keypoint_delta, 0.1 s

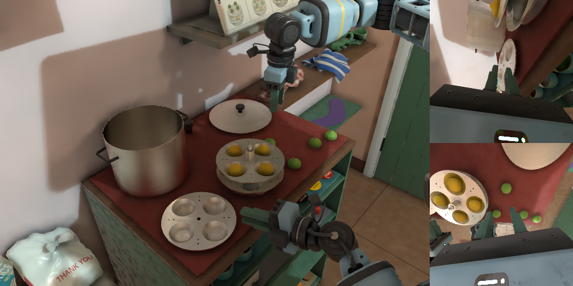R 148 521 858, -1 100 0, 43 1 90, 36. L 47 637 556, -83 19 52, 16 98 -10, 16. Base. Camera 699, -3 60 80, 100 4 0

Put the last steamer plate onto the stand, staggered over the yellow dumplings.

R508498514501500501502500501 L500500500 B500500500
